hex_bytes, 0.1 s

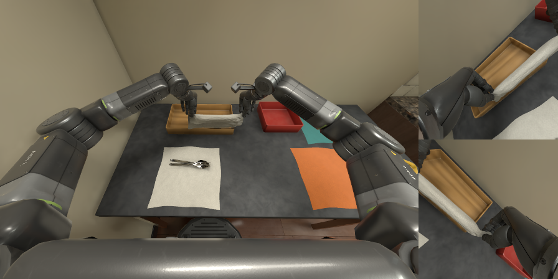R 155 440 483, 0 99 -13, -17 13 98, 0, tips 15 37 124, 22 50 126, 4 50 125, -13 47 122, -27 49 109. L -76 440 483, 0 99 -13, -17 -13 -98, 0, tips 14 -38 125, 22 -51 126, 4 -51 126, -13 -47 122, -28 -49 109. Base. Head 0 53. Camera 593, 0 80 60, 100 0 0

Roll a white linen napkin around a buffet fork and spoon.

8448277FA7E67FD801FFF8008008008008008008008008008008008008008008007B67EB7FE81B7FA7FEFFF800800800800800800800800800800800800800800800800800800800800
